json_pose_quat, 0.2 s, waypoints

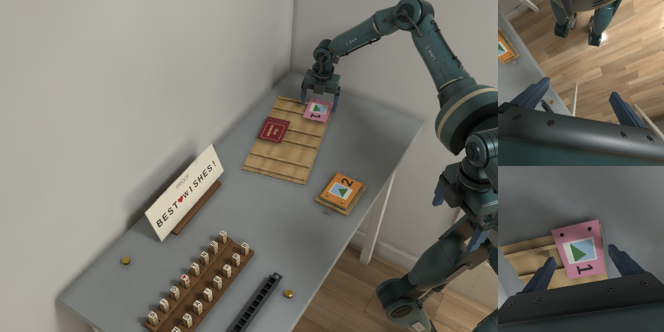R 226 -685 36, 0 0 -100, -79 61 0, 95. L 283 53 320, 0 0 -100, 0 100 0, 110. Base. Camera 880 534 1155, -22 -66 -72, -95 32 0
{"right": {"position": [0.226, -0.685, 0.036], "rotation": [0.000, -0.441, 0.897, -0.001], "gripper": 0.095}, "left": {"position": [0.283, 0.053, 0.320], "rotation": [0.000, 0.000, 1.000, -0.001], "gripper": 0.110}, "base": [0.000, 0.000, 0.000]}

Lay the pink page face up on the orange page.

{"right": {"position": [0.226, -0.684, 0.028], "rotation": [0.000, -0.443, 0.897, -0.002]}, "left": {"position": [0.284, 0.053, 0.320]}}
